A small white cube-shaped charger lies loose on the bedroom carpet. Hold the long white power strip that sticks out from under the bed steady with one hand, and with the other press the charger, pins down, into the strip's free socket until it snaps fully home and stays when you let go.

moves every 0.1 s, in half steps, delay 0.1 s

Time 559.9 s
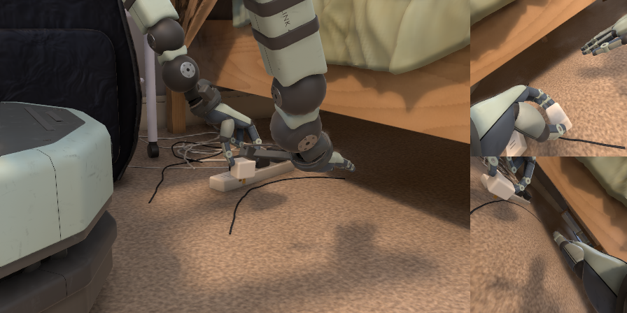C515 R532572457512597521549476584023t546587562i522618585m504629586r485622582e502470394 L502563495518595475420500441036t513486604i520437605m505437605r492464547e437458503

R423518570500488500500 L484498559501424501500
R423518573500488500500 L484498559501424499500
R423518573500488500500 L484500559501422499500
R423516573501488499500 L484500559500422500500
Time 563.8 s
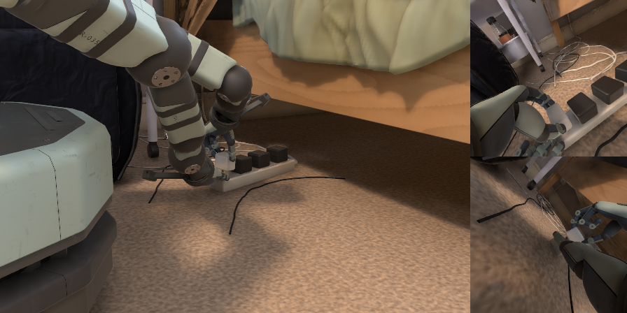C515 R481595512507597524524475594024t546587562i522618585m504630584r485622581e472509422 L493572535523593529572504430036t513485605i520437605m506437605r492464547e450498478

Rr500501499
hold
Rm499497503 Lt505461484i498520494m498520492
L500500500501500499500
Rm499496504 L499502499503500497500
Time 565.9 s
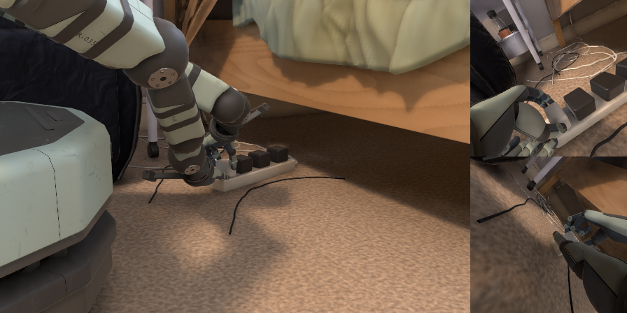C515 R481594512507597525524474594024t546587562i522618584m503630585r485623581e472510422 L493577536525591534573505432035t515485604i521437605m505438604r492464547e447508475

L493526496
R500496497 L493516496
R500488497 L494506497
R499482493 L497500497
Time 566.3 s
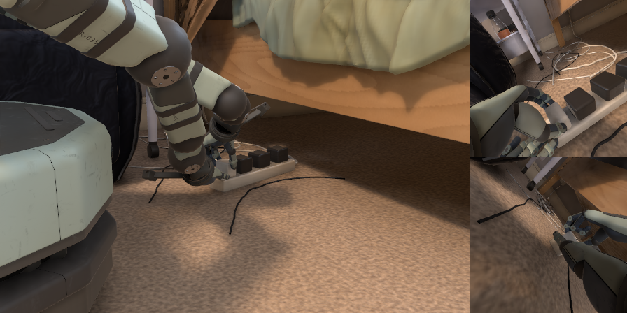C515 R481594512506597524524475594023t546587562i522618584m503628587r485623581e473508422 L493577536525591532572504431035t515485604i521437605m505438604r492464547e448506475

R497476486m500496503 L497494497
R495476477m501500500 L499492499
R491476470m500503497 L499490499
R489478469i500502497m500504496 L500488500
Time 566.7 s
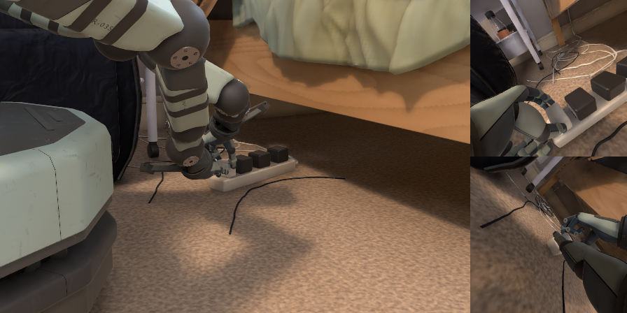C515 R481590508506597524524476594022t546587562i522618584m504626589r485623581e478503421 L493576535524592531572504431036t515485605i521437605m505438604r492464547e449504476

R492482472 L500486500
R495488477 L500488500
R496492487 L499490499
L499494499e504486502
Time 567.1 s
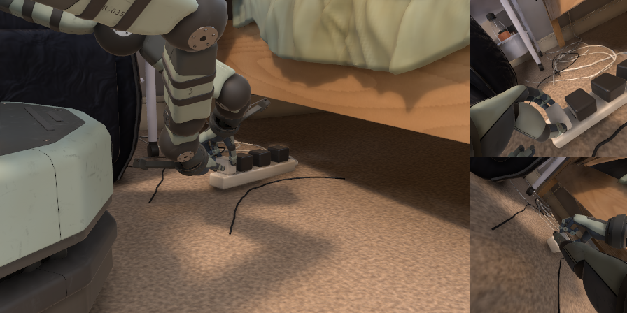C515 R479587502506597524524475594023t546587562i522618585m503629586r485623581e484497418 L493575535525592531572504431036t515485605i521437605m505438604r492464547e449502477

Le501492501
hold
hold
hold
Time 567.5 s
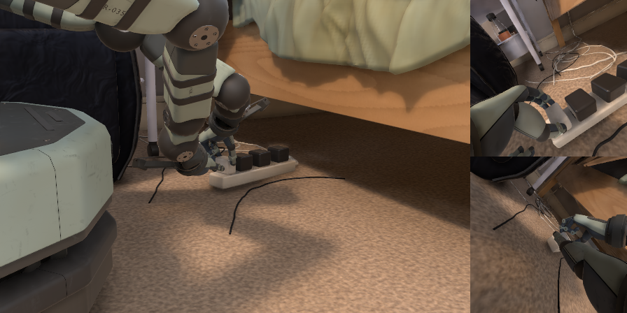C515 R479587502506597524524476594023t546587562i522618585m503629586r485623581e484496418 L493575535524592531572504431035t514485605i521437605m505438604r492464547e449500477

R499492493 L500498508t503461484i497521494m500519493
R496482484 L500502520500502500500t503463486i497520495m500518494
R492472474 L498504535500506500500
R488464464 L499504548501508499500t503465487i498518495m499518494
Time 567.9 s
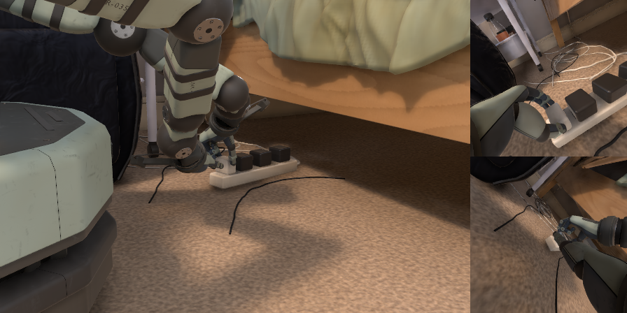C515 R478583499506597524524475594023t546587562i522618585m503629586r485623581e487492416 L493576540525592530571504429036t513485605i520437606m506437605r492464547e448503479

R487458460e527462477 L500502547501506499500
R487460463e528468471 L499500537500504500500t504466488m499518494
R489470471e519478479 L499498523
R493480481e509484492 L498498510501502499500t506466489i499517496
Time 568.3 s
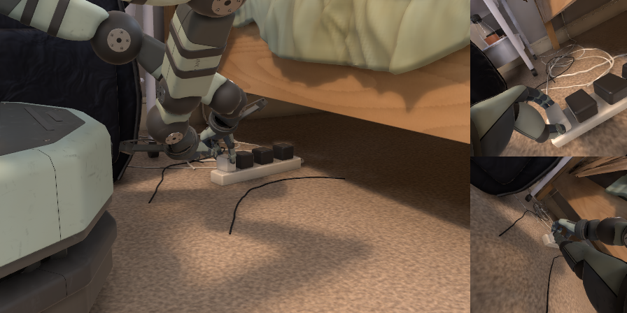C515 R475576492506597524524475594023t546587562i522618585m503629586r485623581e492486412 L493576547526592530568504427036t512485604i520437605m505437605r492464547e446506481

R497488491
hold
R499500499
hold
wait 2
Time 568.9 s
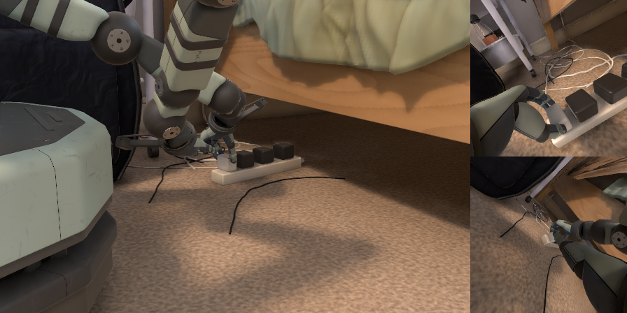C515 R475574490506597524524476594023t546587562i522618585m503629586r485623581e493484410 L493576548527592530568504426036t513486605i521438605m506438605r492464547e446506482

L497498500499498501500t503482497i499508499m499509498
L497498500497498503500t499500500i500501500m500501500
L499498499499500501500t500501500i500499500m500499500
Li500499500
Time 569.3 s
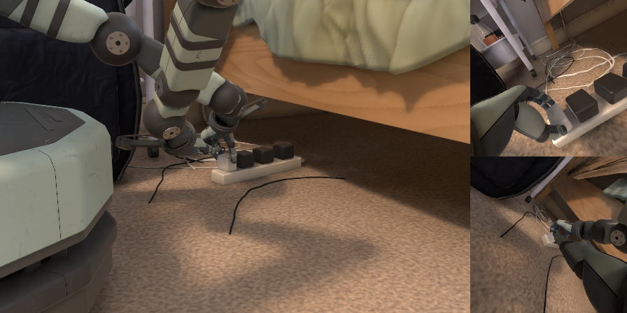C515 R475574490506597524524476594023t546587562i522618585m503629586r485623581e493484410 L493576548525592529568504427039t513489605i521437606m505437605r492464547e445507482

Li500499500m500499500
Lt501500500i500499500m500499500
L497494500t501504500i500495500m500495500
L497490500501500499500t500507500i500492500m500491500r500501504
L496476498t500508500i499490500m500490500
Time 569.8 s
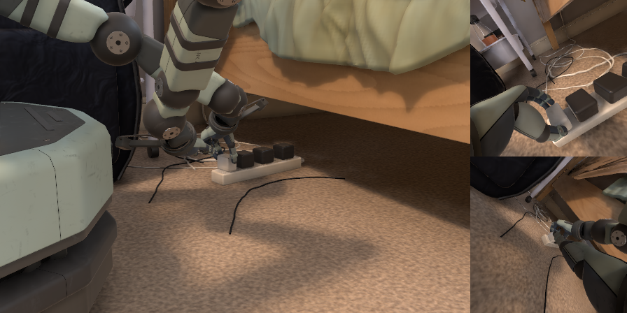C515 R475574490506597524524476594023t546587562i522618585m503629586r485623581e493484410 L493576548526592529568504427043t513489605i521434606m505434605r492464547e446506482

L490466496t499508500i499490500m500490500r500500505
L482458490t500508500i499490500m500490500r500501505
L476456478t500508500i500491500m500491500
L471454467i500496500m500495500r500501503e499396534
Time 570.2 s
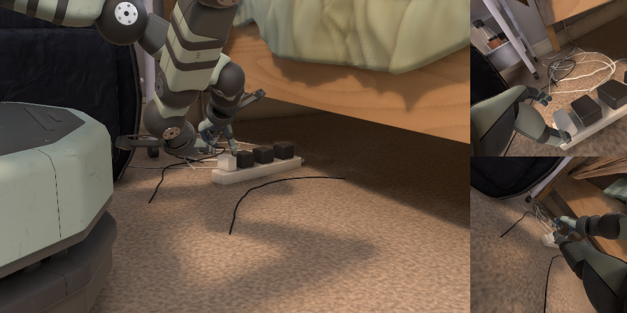C515 R475574490506597524524476594023t546587562i522618585m503629586r485623581e493484410 L491570548526592530568504427065t513499605i520421606m506421605r492465553e448495486

L457456458
L447454454
L445456451500502500500e484418515
L450462456e487430501
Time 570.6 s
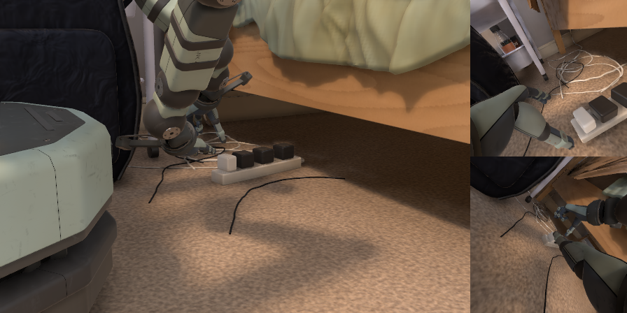C515 R475574490506597524524476594023t546587562i522618585m503629586r485623581e493484410 L483560539527592530568504427075t513505605i520417606m506417605r492466555e446472494

L461472468499500501500e493450493
L476484481e499470487
L489492491
hold
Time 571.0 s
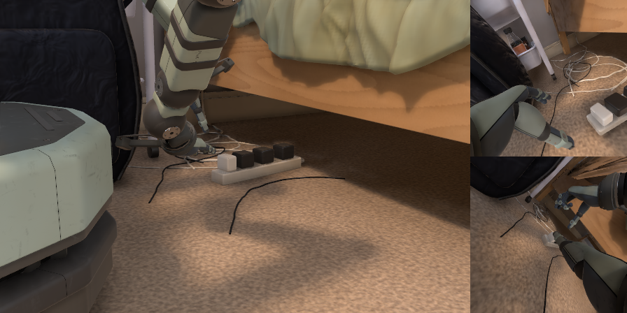C515 R475574490506597524524476594023t546587562i522618585m503629586r485623581e493484410 L474554532527592530568504426075t513505605i520417606m506417605r492466555e444460493

hold
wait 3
L501500499
hold
hold
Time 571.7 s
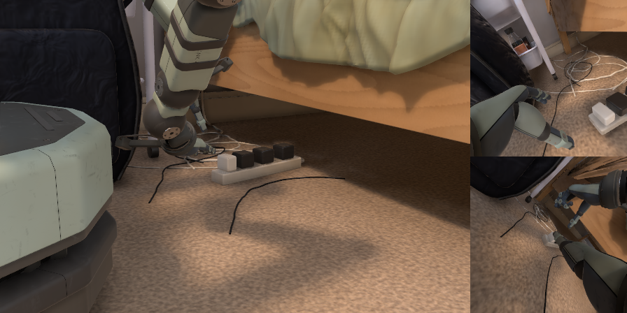C515 R475574490506597524524476594023t546587562i522618585m503629586r485623581e493484410 L474554532526592530568504427075t513505605i520417606m506417605r492466555e444460492

hold
hold
hold
hold
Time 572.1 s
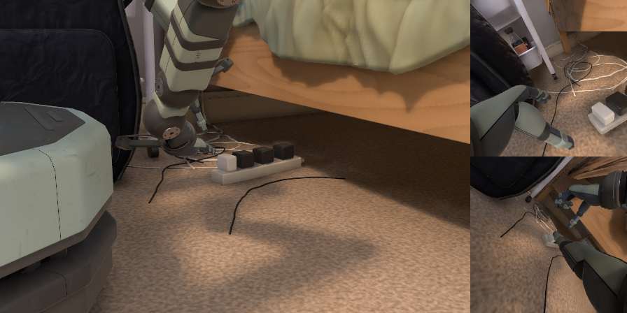C515 R475574490506597524524476594023t546587562i522618585m503629586r485623581e493484410 L474554532526592530568504427075t513505605i520417606m506417605r492466555e444460492

hold
hold
hold
hold
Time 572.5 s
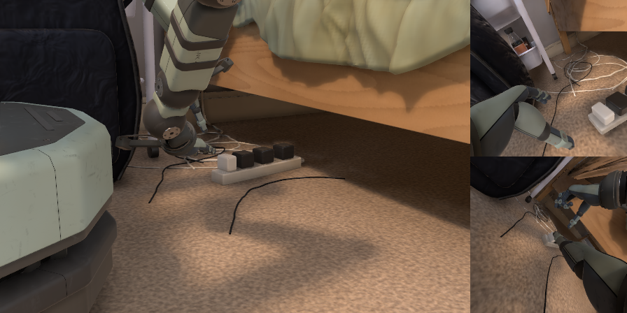C515 R475574490506597524524476594023t546587562i522618585m503629586r485623581e493484410 L474554532526592530568504427075t513505605i520417606m506417605r492466555e444460492

done
